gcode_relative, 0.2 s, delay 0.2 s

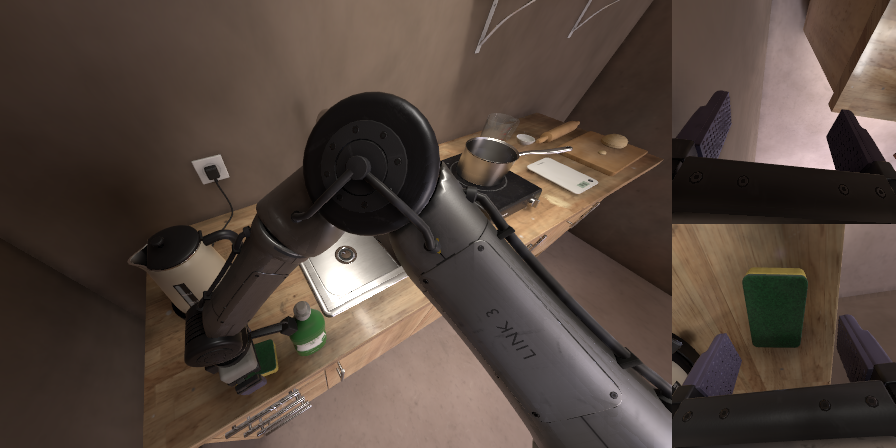R 411 69 995, 0 0 -100, -100 -3 0, 94. L 485 463 1131, 0 0 -100, 0 -100 0, 94. Base. Camera 229 -37 1524, 59 -32 -74, -47 -88 0

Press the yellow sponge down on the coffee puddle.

T1 G91 G1 X1.3 Y0.4 Z-12.4 A0.0 B0.0 C0.0 S84.0
